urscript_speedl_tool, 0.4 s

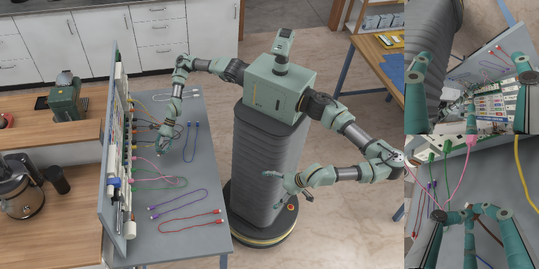R -280 1411 1155, -34 69 -64, 17 71 68, 5, tips 0 -4 140, 14 2 144, -14 2 144. L 276 1205 772, -41 85 34, -22 27 -94, 142, tips 0 82 147, 71 -41 147, -71 -41 147. Base. Camera 1491, -3 74 67, 100 4 0

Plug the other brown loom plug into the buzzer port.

speedl(in_tool([0.113, -0.072, -0.130, -0.05, 0.69, 0.06]), a=5) # right
rq_move(231) # right
set_thumb([0.000, -0.002, 0.003]) # right
set_index([0.000, 0.003, 0.000]) # right
set_middle([0.003, 0.003, 0.000]) # right
speedl(in_tool([0.000, -0.001, 0.000, 0.00, 0.00, 0.00]), a=5) # left
rq_move(0) # left
set_thumb([0.000, 0.000, 0.000]) # left
set_index([0.000, 0.000, 0.000]) # left
set_middle([0.000, 0.000, 0.000]) # left
set_base([0.000, 0.000, 0.000])
